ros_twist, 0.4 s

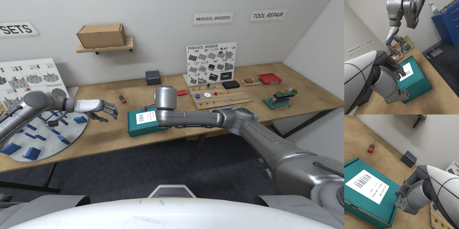R 539 70 145, 7 2 -100, 97 25 7, 8, tips 16 37 133, 25 60 137, 6 62 135, -11 63 131. L 476 318 151, 10 -32 -94, -26 90 -34, 37, tips 14 -24 134, 25 -77 136, 6 -78 136, -11 -78 132. Base. Head 0 52. Camera 130 3 623, 62 0 -79, 0 -100 0

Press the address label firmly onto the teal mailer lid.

right_twist: {linear: {x: -0.025, y: -0.083, z: 0.060}, angular: {x: 0.00, y: 0.00, z: 0.00}}
right_gripper: {position: 0.018}
right_thumb: {thumb_x: -0.001, thumb_y: -0.005, thumb_z: 0.000}
right_index: {index_x: -0.002, index_y: 0.004, index_z: -0.004}
right_middle: {middle_x: 0.000, middle_y: 0.010, middle_z: 0.000}
right_ring: {ring_x: 0.000, ring_y: 0.009, ring_z: 0.000}
left_twist: {linear: {x: -0.040, y: 0.051, z: 0.062}, angular: {x: 0.00, y: 0.00, z: 0.00}}
left_gripper: {position: 0.049}
left_thumb: {thumb_x: -0.002, thumb_y: 0.009, thumb_z: 0.000}
left_index: {index_x: 0.000, index_y: -0.009, index_z: 0.000}
left_middle: {middle_x: 0.000, middle_y: -0.009, middle_z: 0.000}
left_ring: {ring_x: 0.000, ring_y: -0.009, ring_z: 0.000}
cmd_vel: {linear: {x: 0.000, y: 0.000}, angular: {z: 0.000}}
head: {pan: 0.00, tilt: 0.00}
